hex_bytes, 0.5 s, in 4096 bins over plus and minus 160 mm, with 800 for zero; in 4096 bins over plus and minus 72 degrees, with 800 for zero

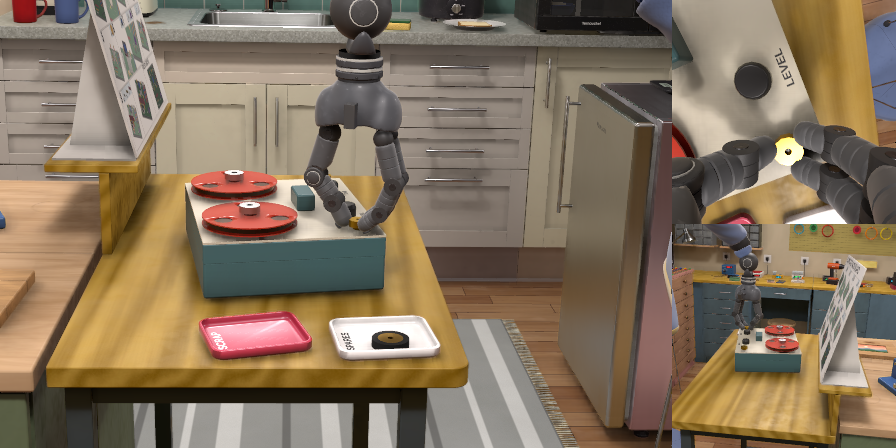R 34 410 1405, 0 100 0, 97 0 -25, 12, tips 0 -17 176, 15 17 178, -15 17 177. Base. Camera 512, 1 29 96, 100 -2 0

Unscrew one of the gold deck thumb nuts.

7E58138047FF80021CFFF800800800800800800800800800800800800
